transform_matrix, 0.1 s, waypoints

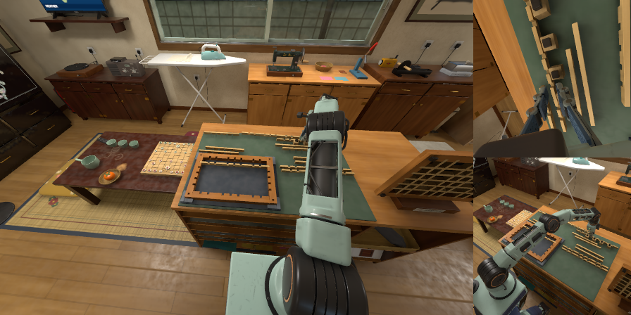R 774 -202 70, 31 0 -95, -95 0 -31, 20. Base. Head 5 48. Camera -1 142 695, 67 6 -74, 9 -100 0
matrix: 0.005 -0.952 0.307 0.774 -1.000 -0.004 0.002 -0.202 -0.001 -0.307 -0.952 0.070; gripper: 0.020
base: 0.000 0.000 0.000
head: 0.087 0.833

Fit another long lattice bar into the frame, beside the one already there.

matrix: 0.011 -0.951 0.309 0.783 -1.000 -0.008 0.008 -0.203 -0.005 -0.309 -0.951 0.044
head: 0.102 0.832
